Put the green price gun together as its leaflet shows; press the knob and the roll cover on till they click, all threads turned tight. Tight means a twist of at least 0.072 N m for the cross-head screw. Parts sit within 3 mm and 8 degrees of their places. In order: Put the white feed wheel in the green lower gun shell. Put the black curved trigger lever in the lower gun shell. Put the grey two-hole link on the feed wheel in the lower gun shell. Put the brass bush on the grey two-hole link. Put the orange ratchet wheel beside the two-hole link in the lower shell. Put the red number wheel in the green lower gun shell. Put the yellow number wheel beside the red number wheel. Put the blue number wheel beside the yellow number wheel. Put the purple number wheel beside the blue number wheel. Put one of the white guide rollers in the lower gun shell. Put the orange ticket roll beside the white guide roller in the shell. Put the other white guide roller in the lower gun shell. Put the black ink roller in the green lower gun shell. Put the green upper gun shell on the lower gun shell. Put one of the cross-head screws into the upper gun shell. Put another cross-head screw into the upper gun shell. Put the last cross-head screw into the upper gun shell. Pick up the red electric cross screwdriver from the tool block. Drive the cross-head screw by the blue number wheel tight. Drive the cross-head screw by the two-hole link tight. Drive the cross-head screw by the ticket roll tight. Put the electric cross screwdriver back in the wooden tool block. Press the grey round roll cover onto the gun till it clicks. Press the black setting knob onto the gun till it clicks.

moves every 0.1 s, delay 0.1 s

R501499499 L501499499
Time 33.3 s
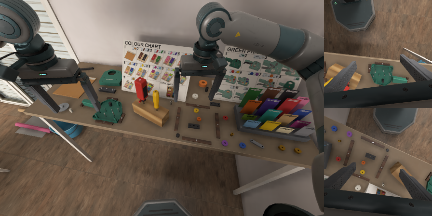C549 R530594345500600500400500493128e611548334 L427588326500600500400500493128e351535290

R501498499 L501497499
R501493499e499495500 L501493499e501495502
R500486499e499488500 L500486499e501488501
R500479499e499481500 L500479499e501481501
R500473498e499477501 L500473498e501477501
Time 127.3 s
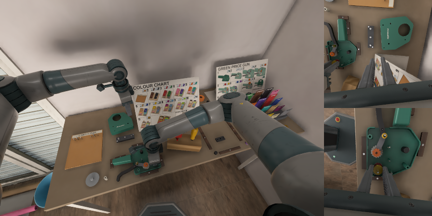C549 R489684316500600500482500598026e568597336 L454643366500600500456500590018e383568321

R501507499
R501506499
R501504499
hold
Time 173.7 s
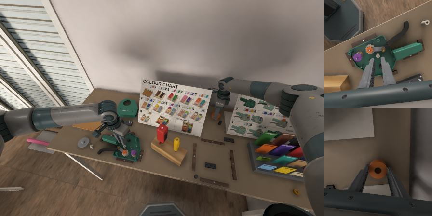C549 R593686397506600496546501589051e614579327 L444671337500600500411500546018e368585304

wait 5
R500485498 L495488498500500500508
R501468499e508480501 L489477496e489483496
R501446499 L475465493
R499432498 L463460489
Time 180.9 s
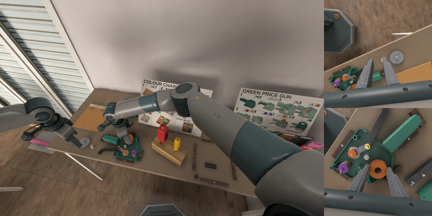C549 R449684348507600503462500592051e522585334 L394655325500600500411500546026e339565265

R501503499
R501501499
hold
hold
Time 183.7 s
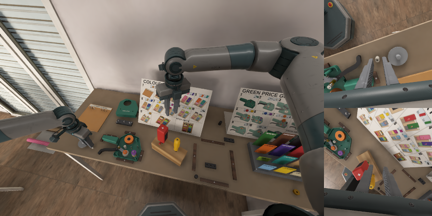C549 R516624352500600500596500527030e600549339 L395681337500600500408500538026e346577277

R570502492501538500500
R569508494500538500500e559505466
R569513496501538499500e556507464
R567518501501538499500e549508464
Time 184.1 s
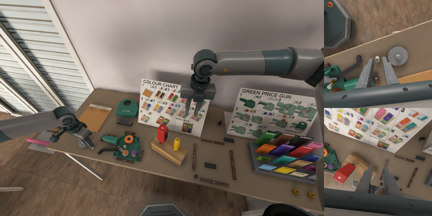C549 R539627350500600502598500482030e621550328 L394681338500600500408500538026e346577277

R566522505501538499500e544511464
R563526510501538499500e537511467
R561529515501537498500
R558531520501537498500
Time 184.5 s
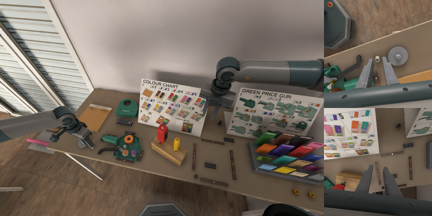C549 R560635354502600502581500441030e635553316 L394680338500600500408500538026e346577277

R556533524501537498500
R552536527502538498500
R550537530502538498500
R546540531502538498500
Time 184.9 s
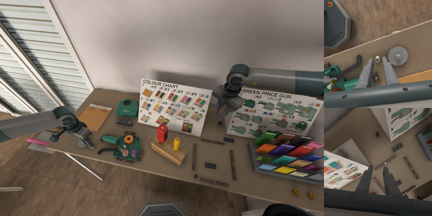C549 R578647363504600501547499412030e640559310 L394680338500600500408500538026e346577277

R543542532501537498500
R538546531501537498500e488521510
R533548530501537498500e485521512
R526548525501534498500
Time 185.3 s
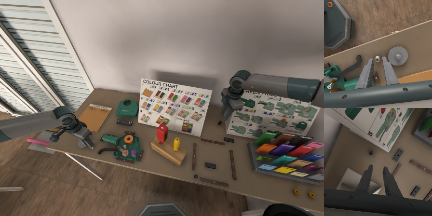C549 R592662374506600499504498400030e637566312 L394680338500600500408500538026e346577277

R518545518501530498500
R511537511501523498500
R505527505501516498500
R501516502501510499500
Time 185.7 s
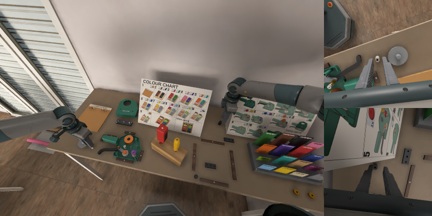C549 R597676379508600497474499403030e632573315 L394681337500600500408500538026e346577277

R500508500
hold
R500500499501500500500
R500499499
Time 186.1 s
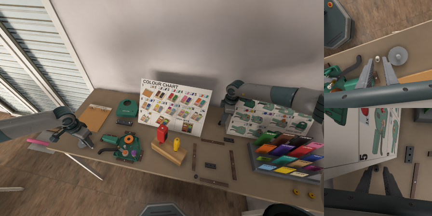C549 R597678379508600497470499405030e632575315 L394681337500600500408500538026e346577277

hold
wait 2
R499499499 L499499499
R498499499
hold
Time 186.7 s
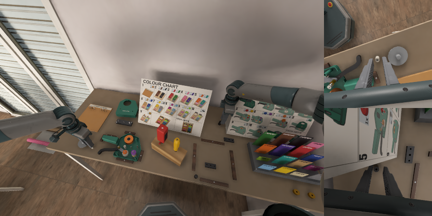C549 R597678379508600497470500405030e632575315 L394681337500600500408500538026e346577277

hold
hold
L500500499
L502504499
L503509499
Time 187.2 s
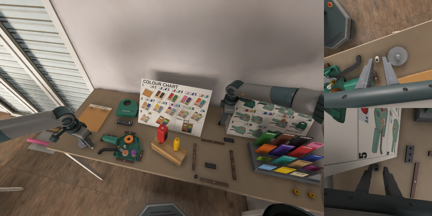C549 R596678379508600497470500405030e632575315 L394681338500600500408500538026e346577277

L503511499
L502510499
L501508498
L500507498
